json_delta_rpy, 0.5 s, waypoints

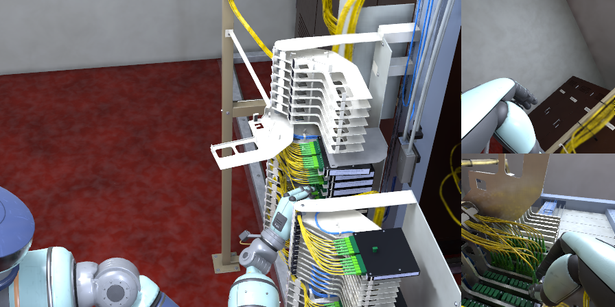R 353 -718 980, 52 -85 -1, 1 -1 100, 0, tips 15 37 124, 16 56 125, 7 45 63, -10 43 57. L 513 113 1167, 21 -98 5, -96 -22 -20, 96, tips 15 12 123, 21 -106 124, 4 -106 125, -13 -107 122. Camera -992 -296 2306, 75 -12 -65, -15 -99 1

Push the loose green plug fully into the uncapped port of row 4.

{"right": {"position": {"x": 1.4, "y": -2.4, "z": 0.0}, "thumb": {"thumb_x": 1.4, "thumb_y": 6.3, "thumb_z": -2.0}, "index": {"index_x": 0.9, "index_y": -6.5, "index_z": -2.1}, "middle": {"middle_x": -0.1, "middle_y": -0.5, "middle_z": 0.4}, "ring": {"ring_x": 0.0, "ring_y": 0.0, "ring_z": -0.1}}, "left": {"position": {"x": 0.0, "y": 0.2, "z": 0.1}}}
